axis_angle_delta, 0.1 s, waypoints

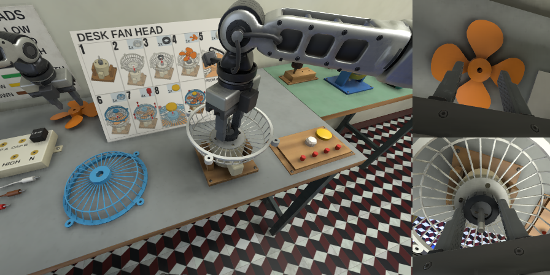R 421 -37 123, 0 0 -100, 76 -65 0, 47. L 589 477 55, 29 11 -95, 37 -93 1, 50. Base. Head 2 47. Camera 119 3 414, 68 3 -73, 4 -100 0

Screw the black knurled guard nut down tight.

right position: 0.1 0.1 0.0; rotation: 0.00 0.00 -1.00 25.7; gripper: 4.0
left position: 0.0 0.0 0.0; rotation: -0.88 -0.28 0.37 0.2
base: 0.0 0.0 0.0
head: -0.2 0.0
